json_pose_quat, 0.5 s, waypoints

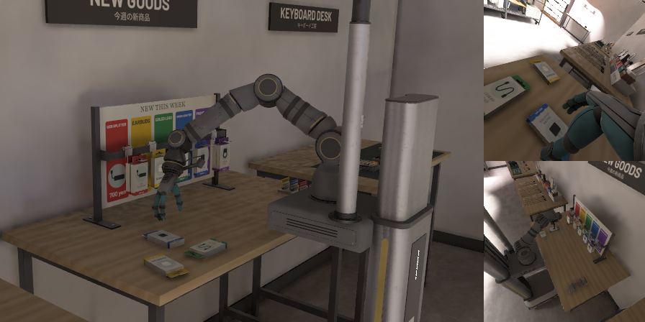R 420 324 88, -16 -10 -98, -4 99 -9, 70, tips 12 -2 105, 18 81 105, 3 80 105. Base. Camera -687 1516 622, 57 -79 -22, -81 -59 3
{"arm": {"position": [0.420, 0.324, 0.088], "rotation": [0.082, 0.015, -0.995, 0.048], "gripper": 0.070, "thumb": [0.012, -0.002, 0.105], "index": [0.018, 0.081, 0.105], "middle": [0.003, 0.080, 0.105]}, "base": [0.000, 0.000, 0.000]}

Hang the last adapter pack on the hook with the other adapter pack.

{"arm": {"position": [0.425, 0.347, 0.045], "rotation": [0.088, -0.047, -0.995, -0.005], "middle": [0.003, 0.079, 0.105]}}
